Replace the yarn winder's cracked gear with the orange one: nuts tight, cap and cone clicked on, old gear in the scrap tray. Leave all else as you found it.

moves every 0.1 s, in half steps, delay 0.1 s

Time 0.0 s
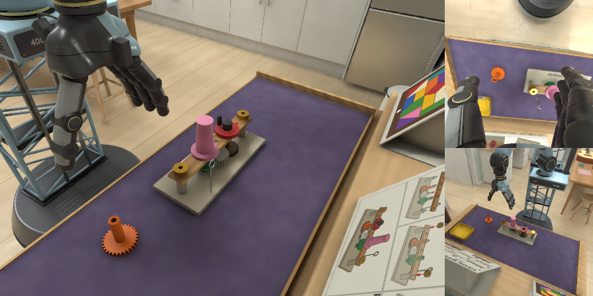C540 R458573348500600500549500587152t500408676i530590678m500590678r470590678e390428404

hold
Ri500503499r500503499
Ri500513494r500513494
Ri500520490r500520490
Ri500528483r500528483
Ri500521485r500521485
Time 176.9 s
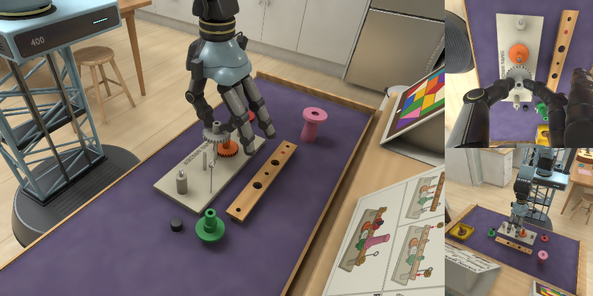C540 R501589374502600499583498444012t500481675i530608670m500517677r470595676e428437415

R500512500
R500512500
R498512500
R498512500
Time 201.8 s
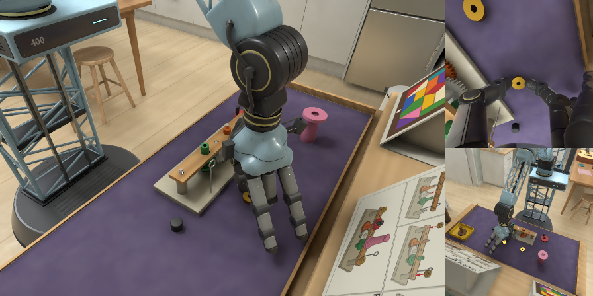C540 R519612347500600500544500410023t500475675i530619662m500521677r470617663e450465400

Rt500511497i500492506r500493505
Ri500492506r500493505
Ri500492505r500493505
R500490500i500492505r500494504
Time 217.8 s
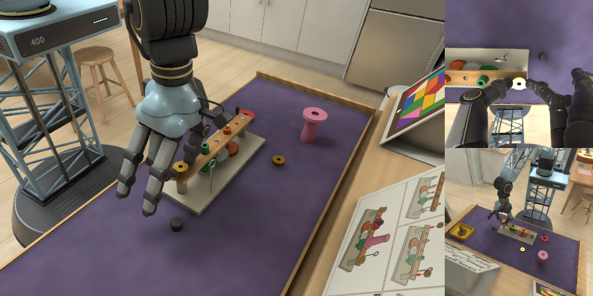C540 R484595350500600500434500425023t500476675i530605671m500522678r470608670e438443417

R500500502502604500500t500501500i500504498m500499500r500501499
R500500500500580500500t500499500i500506496m500501500
R500500502500504500500i500504497
R498500502498434500500t500499500
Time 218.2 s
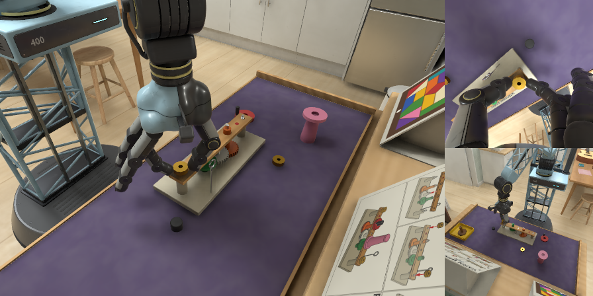C540 R484595350501600500403501477026t500475676i530607671m500524678r470608670e444445423

R498500498498400500500t500498500m500500499
R500498500498394500500t500497500m500501500
R500498500500394500500m500502500
R500500498500394500500
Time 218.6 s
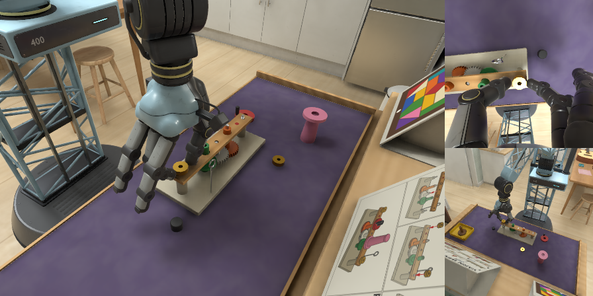C540 R484595350500600499440500420029t500473676i530607670m500525678r470608669e439443418

R500500498500394500500i500501499r500501500
R500500500500396500500i500509494r500508494
R498498500500396500500i500512492r500511491
R500498500500396500500t500499500i500511492m500501500r500511491
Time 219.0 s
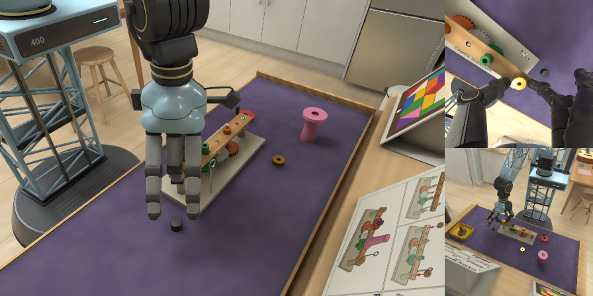C540 R484595350500600500511500401031t500472676i530612666m500526678r470612667e432442411

R500500500498396500500t500502500i500510492m500498500r500510492
R500500500498396500500t500505500m500496500
R498500500500404500500
R498500500500438500500t500501500i500501499
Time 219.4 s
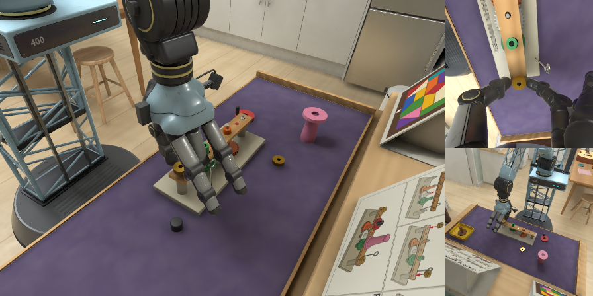C540 R484595350500600499581499441026t500475676i530624657m500524678r470624658e424442403

R500500500t500504499i500497503m500492498r500497503
Rt500508497i500493506m500485495r500493506
Rt500511496i500493506m500483494
R498500500502508500500i500492506r500492506
